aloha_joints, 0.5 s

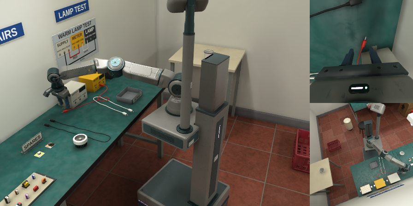R joints -19 76 59 39 113 -90 -43, 656 368 63, 7 -20 -98, 99 10 5, 46. Torso joints 476. Base. Camera -768 1281 1008, 53 -68 -51, -79 -61 -1
[-0.337, 1.320, 1.038, 0.679, 1.969, -1.568, -0.746, 0.42, 0.476, 0.000, 0.000, 0.000]

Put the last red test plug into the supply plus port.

[-0.344, 1.357, 1.026, 0.651, 1.950, -1.532, -0.750, 0.31, 0.476, 0.000, 0.000, 0.000]
